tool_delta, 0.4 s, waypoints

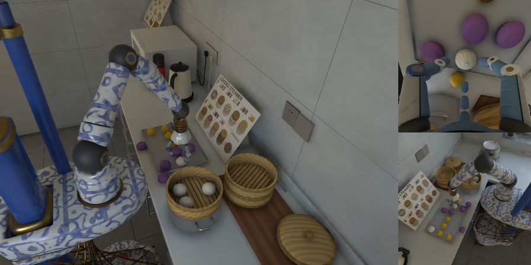R -61 903 976, 0 100 0, 99 0 10, 62, tips 0 -39 147, 34 20 147, -34 19 146. Base. Camera 968, 2 62 79, 100 -3 0

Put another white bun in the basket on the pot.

R502501521500500500496t500503500i498498500m502499500 B500500500
